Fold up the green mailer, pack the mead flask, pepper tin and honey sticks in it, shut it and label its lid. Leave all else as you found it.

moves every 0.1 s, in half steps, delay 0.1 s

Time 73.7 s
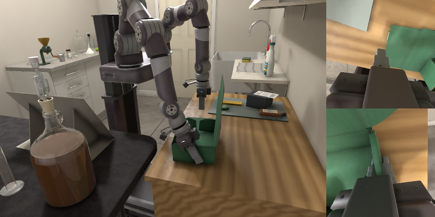C523 R531627415545588486477496403015e491512446 L550619514500600500478500403000e543494523

L501536502
L501532502
L500526500
L499520498
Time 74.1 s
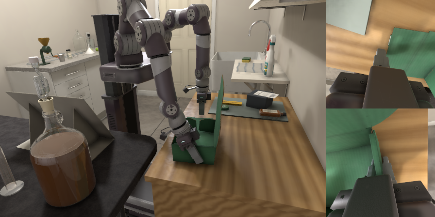C523 R531627415545588486477496403015e491512446 L550626514500600500478500403000e544501522

L498518497
L498512494
L498504494
L498504491
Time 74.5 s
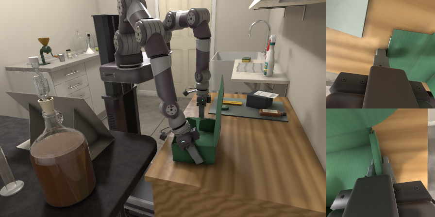C523 R531627415545588486477496403015e491512446 L550629514500600500478500402000e544503521

L499502488
L499498488
L498492494
L499484496
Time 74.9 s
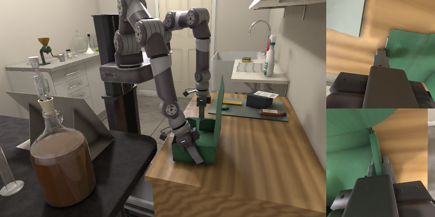C523 R531627415546588486477496403015e491512446 L549629512500600500478500402000e543503520

L499478496
L498472491
L497468487
L495464481
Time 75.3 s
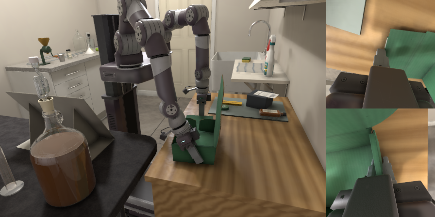C523 R531627415546588486478496403014e491512446 L549624512500600500478500402000e542498521

L495462474
L495466471
L494474469
L494482469
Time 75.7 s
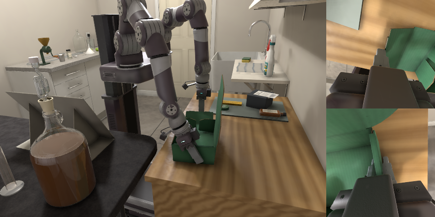C523 R531627415546588486478496403014e491512446 L548616508500600501478501402000e538491521

L495490471
L497496480
hold
hold
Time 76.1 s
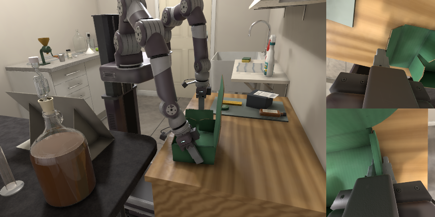C523 R531627415545588486478496403014e491512446 L547614503500600501478501402000e536491520

hold
hold
L499500498500500500540
L499500498500500500540
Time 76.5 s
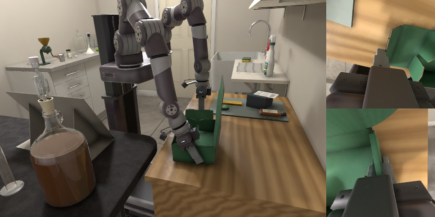C523 R531627415545588486478496403014e491512446 L547614503500600500478500402000e536490520

L500500500500500500540
L500500500500500500540
L500500500498500501540
L500500500498500501540
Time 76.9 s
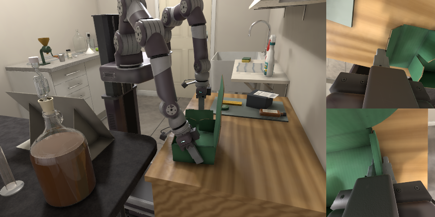C523 R531627415545588486478496403014e491512446 L547614503500600500478500402033e537490520

L500500500500500500521
hold
hold
hold
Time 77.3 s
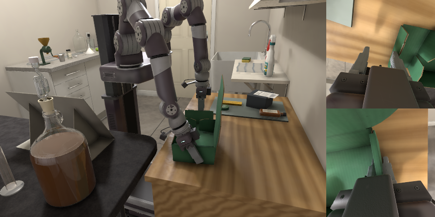C523 R531627415545588486478496403014e491512446 L547614503500600500478500402054e536490520

L502498506
L505492519
L503476508498500501500
L495458474494500502500
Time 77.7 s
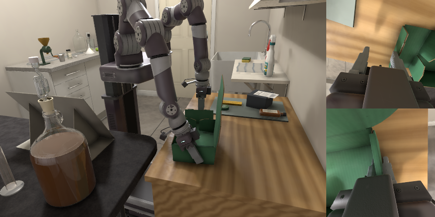C523 R531627415546588486478496403014e491512446 L548613505500600500478500402054e537488522

L487452444491500502500
L483456432490500503500
L484466427487500503500
L483480425485500504500
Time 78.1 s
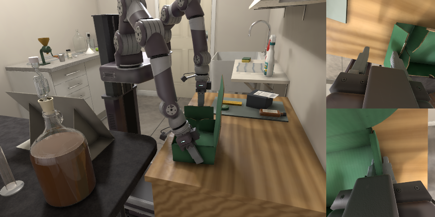C523 R531627415546588486478496403014e491512446 L545603493499600493478493403054e531482522

L484494427485500504500
L486504430488500501500
L487510437491500502500
L489514450492500503500
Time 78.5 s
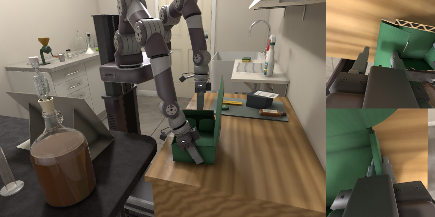C523 R531627415545588486478496403014e491512446 L542602478497599484478484404054e528486518

L492514466494500502500
L496508485
hold
L501500502
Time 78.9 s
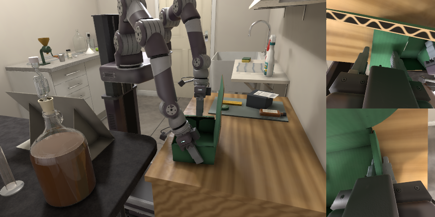C523 R531627415546588486478496403014e491512446 L540604471496598481479481404054e528489516

hold
L500502497502500499500
L500506493502498496500
L500512487502498493500
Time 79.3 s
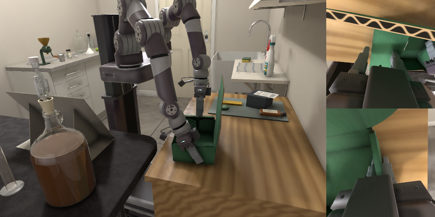C523 R531627415546588486478496403014e491512446 L540605471496598482479481404054e527490515

L502516486500498490500
L504516489496496488500
L504514495492496486500
L506516501493498485500
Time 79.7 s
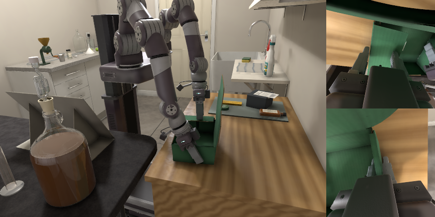C523 R531627415545588486478496403014e491512446 L541608468504598480480481404055e525492513

L507516502497498482500
L506518501503496480500
L506524498512496476500
L509526498518498474500
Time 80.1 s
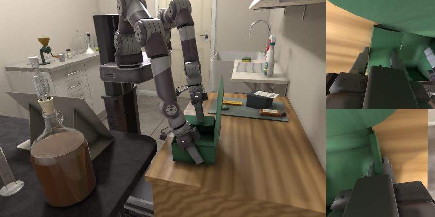C523 R531627415545588486478496403014e491512446 L541612468520596482479486403055e520497511

L509520498517498477500
L507520502517498482500
L507524502516500485500
L508524504517500482500
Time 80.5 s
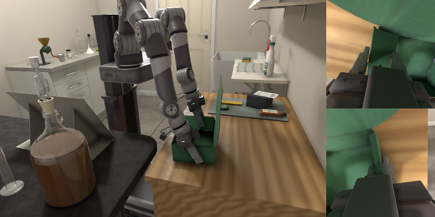C523 R531627415545588486478496403014e491512446 L542616467533594491479499402055e515505508

L509524511514500479500
L511522517509502478500
L513522523503502480500
L511520524499502486500
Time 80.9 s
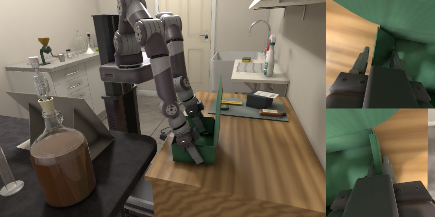C523 R531627415545588486478496403014e491512446 L544621469547588498479510403055e511512506

hold
hold
L502504506
hold
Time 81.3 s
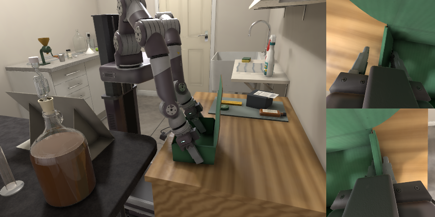C523 R531627415546588486478496403014e491512446 L545622471551586497478509403055e510513507

L502502506503498500460
L502502506503498500460
L502502506502500499460
L502500509502500499479
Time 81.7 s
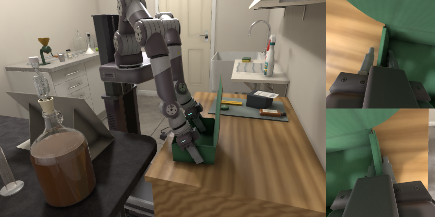C523 R531627416546588486478496403015e491512446 L545623471550586497479509403016e510513507

hold
hold
hold
hold
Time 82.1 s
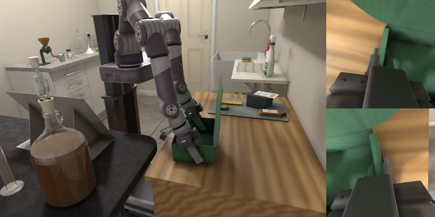C523 R531627416546588487478497402015e491512446 L545623471550586494478506403014e511513507

L503506508504498499508
L503512508500498500500
L503516508500498500500
L503522508
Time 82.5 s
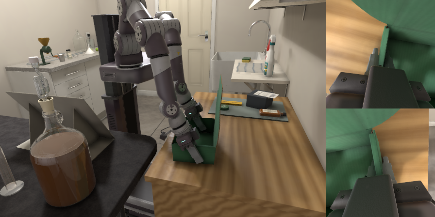C523 R531627416546588486478496402014e491512446 L545623471550586493479504402015e511513508

L503522508
L503524508
hold
hold
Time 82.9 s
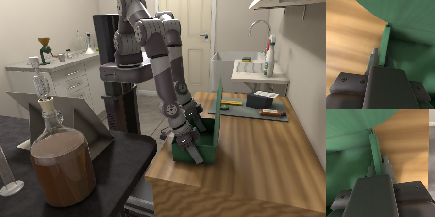C523 R531627416546588487478496402014e491512446 L545625471548587492479503402014e511514508

hold
L506522508504500495508
hold
L506524508
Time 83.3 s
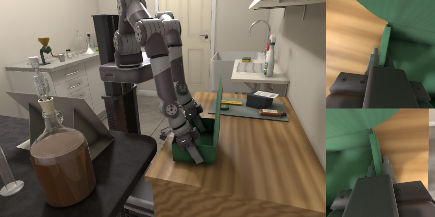C523 R531627416546588486478496402014e491512446 L545625471548587493479503402015e511514507

L506526508
L506528508504502495508
hold
L506526508
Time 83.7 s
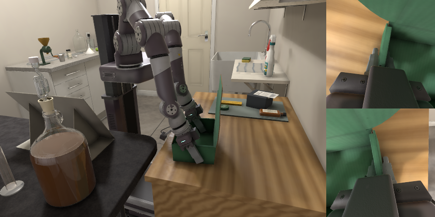C523 R531627416546588486478496402014e491512446 L545625471548588493479504402015e511515507

L506524508
L506518508
L506510508
hold
hold
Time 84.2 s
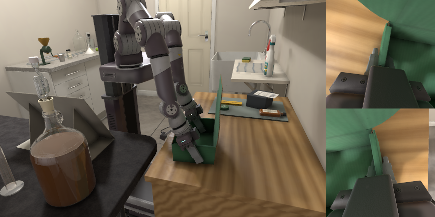C523 R531627416546588486478496402014e491512446 L545626471548588493479504402015e511515507

L506516505
L505522504
L505526504
L505528504
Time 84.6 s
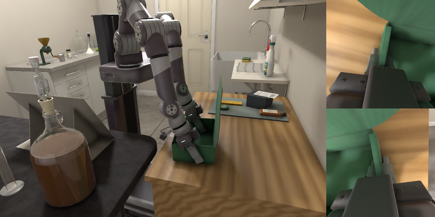C523 R531627416546588487478496402014e491512446 L545626471548588493479504402015e512515507

L506530505
L506532505
hold
L506530505
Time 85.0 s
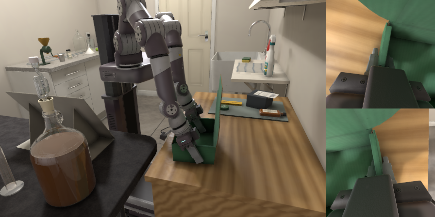C523 R531627416546588487478496402014e491512446 L545626471547588493479503402015e512515507

L506520505
L506512505
L506510505
hold
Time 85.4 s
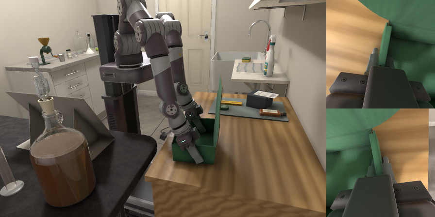C523 R531627416546588486478496402014e491512446 L545626471547588493479504402015e512515507

hold
R503514498495502494520 L505512504501502492540
L505512504501502492540
R503514500 L505512504502500493540
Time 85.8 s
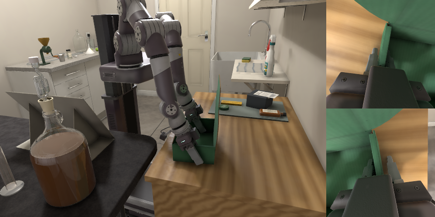C523 R531626415546588485478495403034e491512447 L545626471548588493479504402048e511515507

L505514504501500494521
hold
R502514503499500496500
R501510504 L504508502
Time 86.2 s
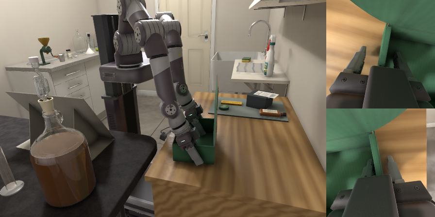C523 R531626415546587484478494403034e491512447 L545626471548588494479504402069e511515507

R500500507 L500500500
R500490507 L499492498
R501484504 L500486500
R498486504 L500484500
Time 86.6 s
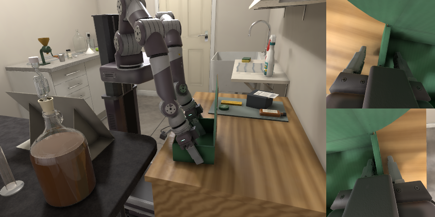C523 R531625416547587485478495403034e490511448 L545624471549587494479505402069e511513508

R498490504
hold
hold
hold
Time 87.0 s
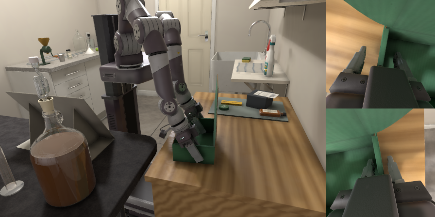C523 R531624416548586484477495403034e489510449 L545623471550587494479505402069e510513508

hold
hold
L496498505
hold
hold
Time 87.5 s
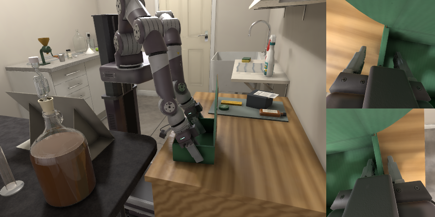C523 R531624416548586484477495403034e489510449 L545623471550587494479505402069e510512508

hold
R494486502503500508500 L500468503
R491470504505500516500 L500436503
R486454505508500524500 L499414506
R485446507512500529500 L500410513
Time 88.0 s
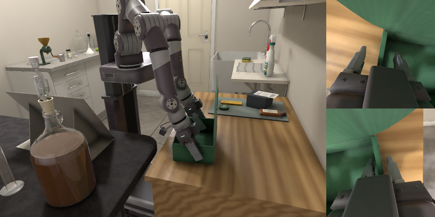C523 R530620416541590487478496403034e493501446 L545614471550586493479505402069e510502510

R485450504511500527500 L504438532
R487458503510498523500 L507474552501502502500
R488462501507498520500 L509492561
R488464491506500518500 L513496563500502500500
